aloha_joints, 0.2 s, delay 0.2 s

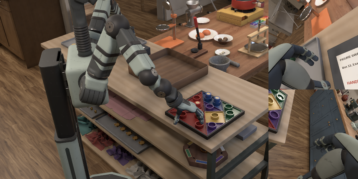R joints 157 -4 -48 126 -42 -5 -22, 432 -356 205, 0 0 -100, 100 0 0, 81, tips 13 -10 103, 18 89 104, 3 90 105, -11 90 102. L joints 154 40 -61 91 -11 -6 -2, 311 705 113, 0 -1 -100, -52 -86 1, 45, tips 13 -10 105, 20 -68 106, 5 -68 105, -8 -34 55. Torso joints 736. Base. Camera 169 -1402 1039, 5 85 -53, 99 -12 -9
[2.680, 0.704, -1.069, 1.588, -0.193, -0.100, -0.042, 0.56, 0.013, -0.010, 0.105, 0.020, -0.068, 0.106, 0.005, -0.068, 0.105, -0.008, -0.034, 0.055, 2.746, -0.069, -0.845, 2.195, -0.738, -0.089, -0.391, 1.00, 0.013, -0.010, 0.103, 0.018, 0.089, 0.104, 0.003, 0.090, 0.105, -0.011, 0.090, 0.102, 0.736, 0.000, 0.000, 0.000]

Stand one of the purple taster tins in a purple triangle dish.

[2.644, 0.927, -1.116, 1.282, -0.146, -0.198, 0.050, 0.56, 0.013, -0.010, 0.105, 0.020, -0.068, 0.106, 0.005, -0.068, 0.105, -0.008, -0.034, 0.055, 2.745, -0.068, -0.845, 2.194, -0.737, -0.089, -0.391, 1.00, 0.013, -0.010, 0.103, 0.018, 0.089, 0.104, 0.003, 0.090, 0.105, -0.011, 0.090, 0.102, 0.736, 0.000, 0.000, 0.000]
